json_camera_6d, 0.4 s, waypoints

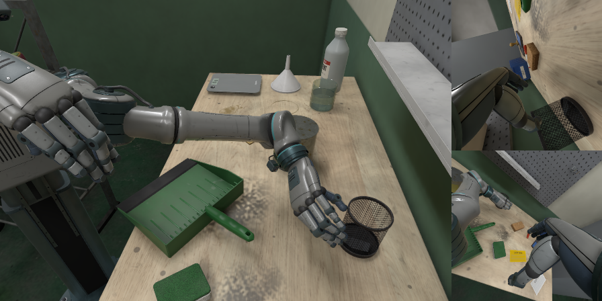R -192 3 357, 4 78 63, 96 14 -24, 93, tips 15 -10 122, 21 103 119, 4 105 123, -13 105 119, -28 101 98. L 214 139 554, 81 59 -3, 45 -58 68, 73, tips 15 -3 122, 21 -91 122, 4 -92 123, -13 -92 120, -28 -91 103. Camera 1461, -4 -78 -63
{"right": {"position": [-0.192, 0.003, 0.357], "rotation": [0.276, -0.612, 0.741, 0.960, 0.142, -0.240], "gripper": 0.093, "thumb": [0.015, -0.010, 0.122], "index": [0.021, 0.103, 0.119], "middle": [0.004, 0.105, 0.123], "ring": [-0.013, 0.105, 0.119], "little": [-0.028, 0.101, 0.098]}, "left": {"position": [0.214, 0.139, 0.554], "rotation": [-0.381, 0.566, 0.731, 0.448, -0.578, 0.682], "gripper": 0.073, "thumb": [0.015, -0.003, 0.122], "index": [0.021, -0.091, 0.122], "middle": [0.004, -0.092, 0.123], "ring": [-0.013, -0.092, 0.120], "little": [-0.028, -0.091, 0.103]}}

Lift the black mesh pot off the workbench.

{"right": {"position": [-0.192, 0.003, 0.357], "rotation": [0.275, -0.612, 0.741, 0.960, 0.141, -0.240], "gripper": 0.093, "thumb": [0.015, -0.010, 0.122], "index": [0.021, 0.103, 0.119], "middle": [0.004, 0.105, 0.123], "ring": [-0.013, 0.105, 0.119], "little": [-0.028, 0.101, 0.098]}, "left": {"position": [0.204, 0.141, 0.576], "rotation": [-0.378, 0.616, 0.691, 0.332, -0.606, 0.722], "gripper": 0.093, "thumb": [0.015, 0.012, 0.122], "index": [0.021, -0.103, 0.119], "middle": [0.004, -0.105, 0.123], "ring": [-0.013, -0.106, 0.119], "little": [-0.028, -0.102, 0.098]}}
